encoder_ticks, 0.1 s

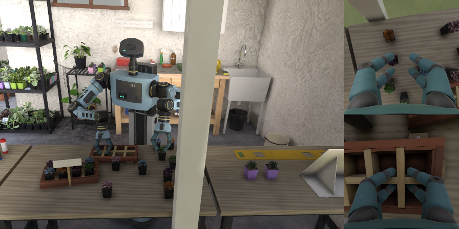R joints 49 21 -68 106 -136 89 -42, 441 9 32, 24 18 -96, 41 -91 -7, 22, tips 19 -19 130, 19 18 130, -19 19 130, -19 -19 130. L joints 83 75 -72 99 -103 84 -52, 532 422 211, 36 9 -93, 26 -96 1, 29, tips 19 22 131, 19 -22 131, -19 -23 131, -19 23 131. Torso joints 669. Base. Camera 1606 856 886, -87 -31 -39, -36 93 5
2606,2292,1272,3255,502,3057,1569,22,19,-19,130,19,18,130,-19,19,130,-19,-19,130,2997,2905,1229,3179,874,3006,1462,29,19,22,131,19,-22,131,-19,-23,131,-19,23,131,669,0,0,2048

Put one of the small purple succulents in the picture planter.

2608,2293,1274,3257,505,3061,1569,26,19,-21,131,19,21,131,-19,21,131,-19,-21,131,2995,2906,1228,3178,873,3002,1461,32,19,25,131,19,-25,131,-19,-25,131,-19,25,131,669,0,0,2048
